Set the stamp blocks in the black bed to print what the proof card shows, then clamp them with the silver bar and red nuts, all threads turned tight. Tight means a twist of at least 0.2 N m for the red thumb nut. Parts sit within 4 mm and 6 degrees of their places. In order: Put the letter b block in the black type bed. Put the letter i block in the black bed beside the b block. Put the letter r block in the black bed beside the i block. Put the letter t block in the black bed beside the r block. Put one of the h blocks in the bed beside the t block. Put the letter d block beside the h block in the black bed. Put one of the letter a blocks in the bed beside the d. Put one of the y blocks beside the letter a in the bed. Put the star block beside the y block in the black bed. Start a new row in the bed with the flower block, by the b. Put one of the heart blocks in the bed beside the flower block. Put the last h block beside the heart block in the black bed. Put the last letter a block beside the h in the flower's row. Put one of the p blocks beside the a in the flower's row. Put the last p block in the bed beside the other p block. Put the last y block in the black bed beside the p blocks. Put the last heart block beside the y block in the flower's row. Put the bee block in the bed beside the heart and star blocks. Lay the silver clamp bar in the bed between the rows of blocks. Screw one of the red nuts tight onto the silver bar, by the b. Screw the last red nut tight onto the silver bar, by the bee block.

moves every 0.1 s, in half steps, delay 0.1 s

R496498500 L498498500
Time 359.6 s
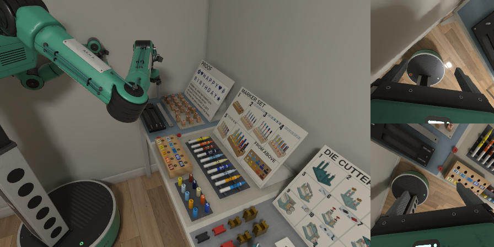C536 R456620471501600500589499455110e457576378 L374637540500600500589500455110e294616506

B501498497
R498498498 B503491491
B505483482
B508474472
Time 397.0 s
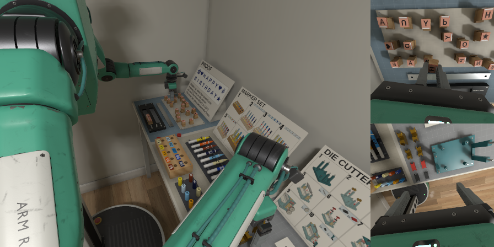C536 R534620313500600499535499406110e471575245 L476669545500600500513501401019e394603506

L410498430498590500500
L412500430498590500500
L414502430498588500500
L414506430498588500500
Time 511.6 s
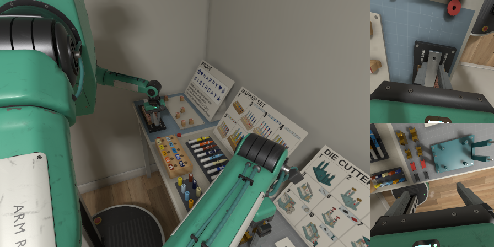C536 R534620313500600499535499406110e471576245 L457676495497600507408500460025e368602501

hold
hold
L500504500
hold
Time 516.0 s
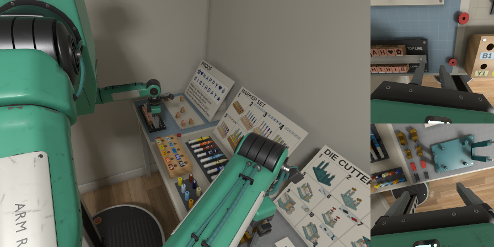C536 R534620313500600499535499406110e471576245 L461671480500600500530500405034e370620461

L509500471502404500500
L511502471500404500500
L509504469500404500500
L507504468500404500500
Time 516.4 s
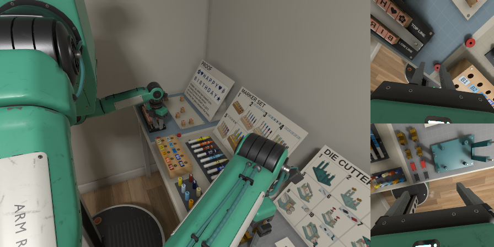C536 R534620313500600499535499406110e471576245 L463671472500600500587500450034e378624436

L506504474500418500500e526492438
L504504482502442500500e499498494
L499504492502468500500e489502513
L498502498500488498500e493502509
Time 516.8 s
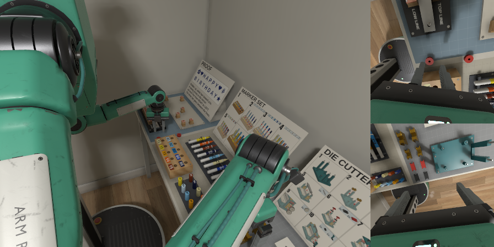C536 R534620312500600499535499406110e471576245 L465673466499600500600501509034e384622422

hold
hold
hold
L493522493
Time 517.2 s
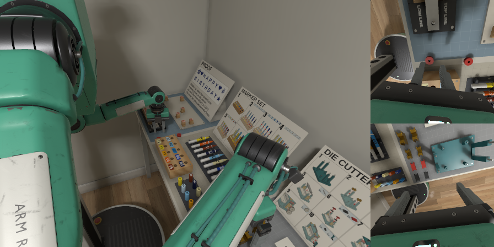C536 R534620313500600499535499406110e471576245 L465673466500600501599500514034e382623423

L487546489
L491552491
L496544498
L498530502
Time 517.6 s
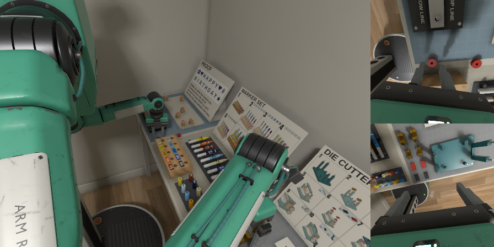C536 R534620313500600499535499406110e471576245 L464682464500600501599500514034e381622422

L498516502
hold
L498500500498500500466
hold
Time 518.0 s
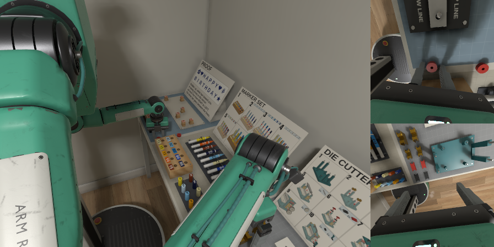C536 R534620313500600499535499406110e471576245 L464686464500600501599500514034e381622422

L498500502500500500500
hold
L498496502
L498484500
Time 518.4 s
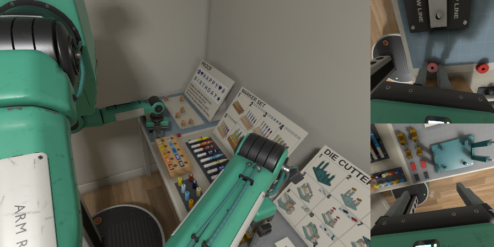C536 R534620313500600499535499406110e471576245 L464686464500600500599500514022e381622422

L498468500
L496448500
L498438502500496500500
L497456510500482500500e506500501
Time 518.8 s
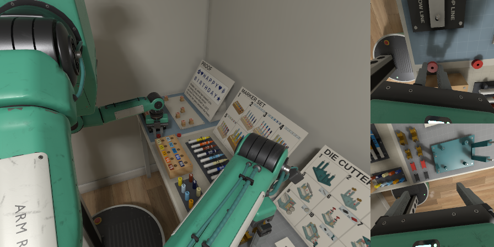C536 R534620313500600499535499406110e471576245 L464679464500600500599500514022e381622421

L496482520500462500500e505502512
L493492534500432500500e513504507
L492492543498406500500e520504504
L492494547498394500500e519504510
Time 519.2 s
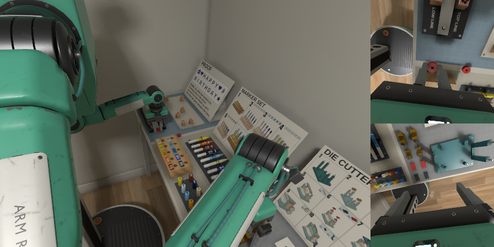C536 R534620313500600499535499406110e471576245 L463673468500600500590500544022e382622422

L492496549500392500500e524504504
L491498551502392500500e524504504
L491500551502394500500e526504506
L489504551500392500500e525504510
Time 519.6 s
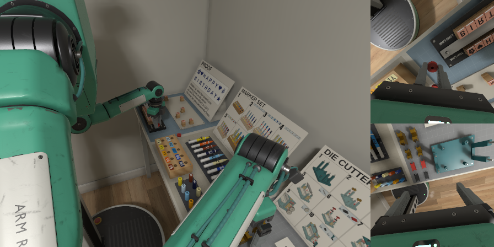C536 R534620313500600499535499406110e471576245 L462672478500600500529500596022e388623423

L492506547500396500500e525504510
L493506537500422500500e519502508
L496504524502450498500e518500500
L497502512502474500500
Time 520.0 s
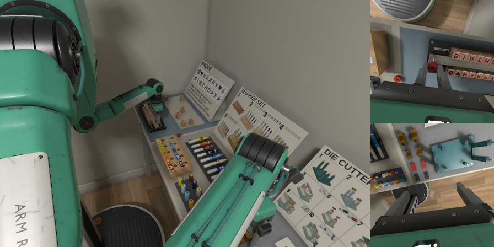C536 R534620313500600499535499406110e471576245 L460673489500600500454500589022e393624424

hold
hold
hold
hold
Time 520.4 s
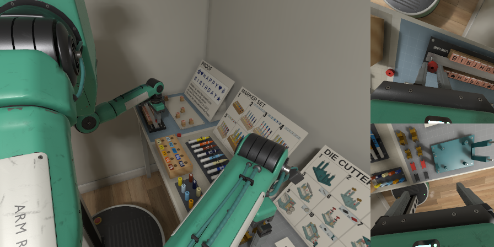C536 R534620313500600499535499406110e471576245 L460673489499600500448499585022e394624424

hold
L492502495e488500503
L489506489e478500502
L491508493498500498500e484500501
L494508497e496500502
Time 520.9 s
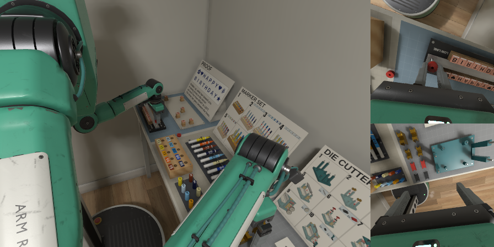C536 R534620313500600499535499406110e471576245 L459674488500600500448499585022e392624424

L498508502
L498510502
L498510502
L498510500
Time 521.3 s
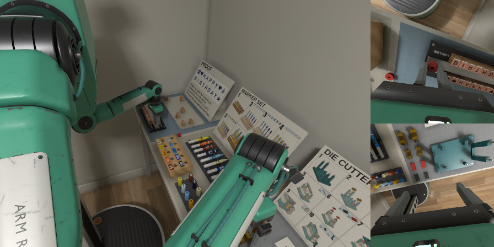C536 R534620313500600499535499406110e471576245 L459677488500600500448500585022e391624424

hold
hold
hold
L498502502
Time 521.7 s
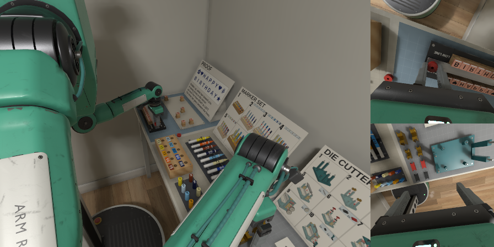C536 R534620313500600499535499406110e471576245 L459678488500600500448500585022e391624424

L498506502
L498506502
L498506500500508500500
L498504500500548500500e468504539
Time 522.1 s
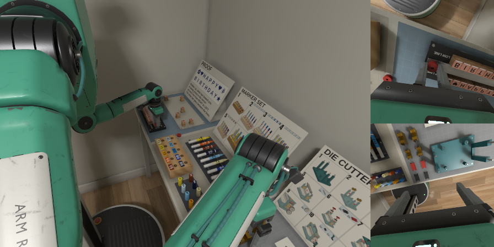C536 R534620313500600499535499406110e471576245 L459679488500600500448501586022e391624424

L498504498500592500500
L496504498500612500500e434500590
L496504496500614500500
L494506495500614500500e443488603
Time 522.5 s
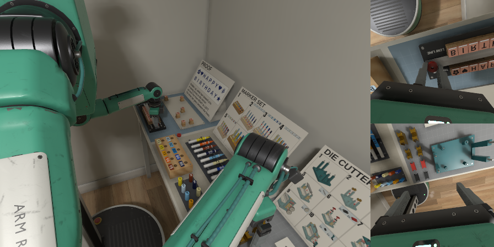C536 R534620313500600499535499406110e471576245 L459678488500600500513500599022e381624437

L494506495500616502500
L492506495500616502500
L492506495500616500500e466470607
L490508495500616500500e474464610
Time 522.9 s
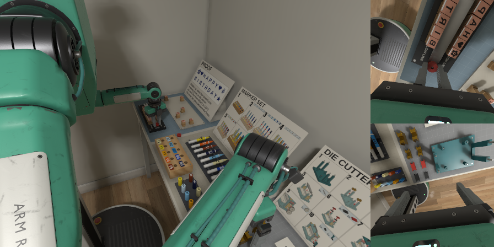C536 R534620313500600499535499406110e471576245 L459678488500600500584500554022e370621460

L490508495500614502500e485460603
L490508495500614502500e493458600
L490508495498616502500
L488508495498614502500
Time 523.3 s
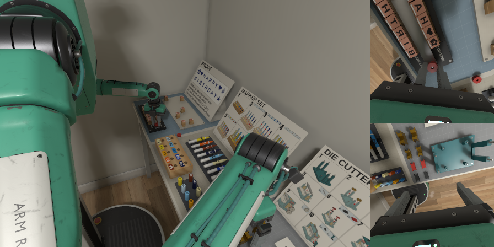C536 R534620313500600499535499406110e471576245 L459678488501600501592499460022e366609488

L488510495498616502500
L488510495500616504500
L488510495500614502500
L488510495498614502500
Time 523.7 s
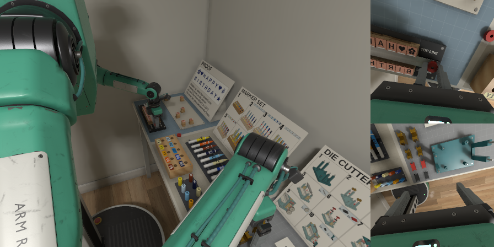C536 R534620313500600499535499406110e471576245 L459678489501600501538501408022e369602502

L488510495498616504500
L489510493498616504500
L489510493498614504500
L487512493498614502500
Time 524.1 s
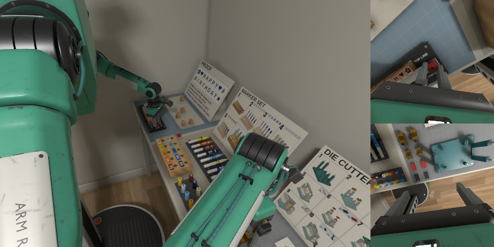C536 R534620313500600499535499406110e471576245 L460678489501600501454501411022e374592514

L487512493498616502500
L487512491498616504500
L485512491498616504500
L485512491498614504500
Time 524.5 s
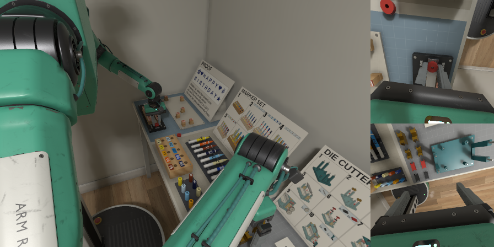C536 R534620313500600499535499406110e471576245 L460678489502600501402502478022e380585522

L483512488498616504500
L483512488498616504500
L481512488498616504500
L481512488498614504500
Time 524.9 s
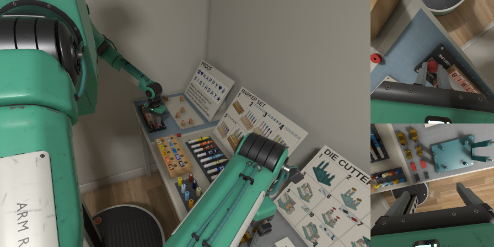C536 R534620313500600499535499406110e471576245 L461678489502600501421501561022e386580526

L479512490498608504500
L479512490498568504500
L479512492497524506500
hold
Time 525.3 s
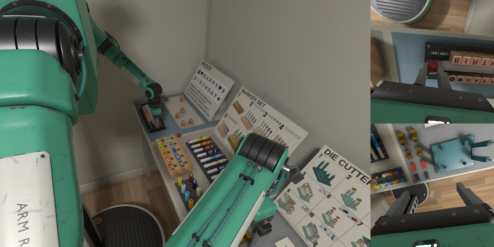C536 R534620313500600499535499406110e471576245 L461678489503600501471500596022e390576529

hold
L483506492497500506513
L484502495497492506500
L490498497500454502500
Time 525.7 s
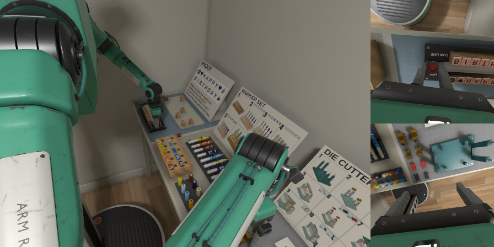C536 R534620313500600499535499406110e471576245 L459679488500600500469500595035e389577529

L500496500502414502500
L500500498500396502500
L500500500500392500500
L500498500502390500500
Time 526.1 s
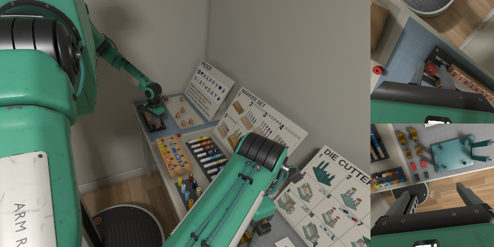C536 R534620313500600499535499406110e471576245 L459678488500600500418500558035e387579527

L498498498502392500500
L498500498502392500500
L498500500502390500500
L500500500500390500500e477532470
